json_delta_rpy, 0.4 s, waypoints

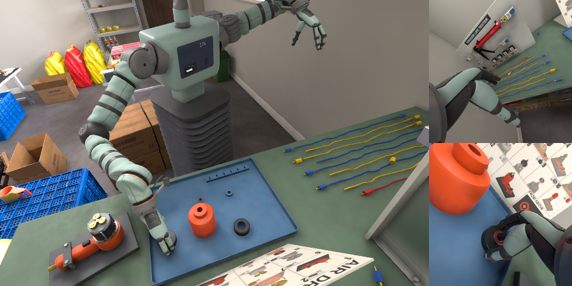R 500 -497 18, 0 1 -100, 96 -26 0, 50, tips 13 6 105, 20 68 106, 5 68 106. L 455 233 362, 0 0 -100, -100 0 0, 81, tips 13 10 103, 18 -89 104, 3 -90 105. Base. Camera 846 -544 609, -61 47 -64, 67 73 -10

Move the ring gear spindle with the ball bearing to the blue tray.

{"right": {"position": {"x": 0.0, "y": 0.0, "z": 0.3}, "grip": 0.81, "thumb": {"thumb_x": -0.4, "thumb_y": -8.6, "thumb_z": 0.0}, "index": {"index_x": 0.1, "index_y": 10.9, "index_z": 0.0}, "middle": {"middle_x": 0.0, "middle_y": 11.0, "middle_z": 0.0}}, "left": {"position": {"x": -0.1, "y": -0.2, "z": 0.1}}, "base": {"forward": 0.1, "left": 0.0, "turn_left": 0.0}}
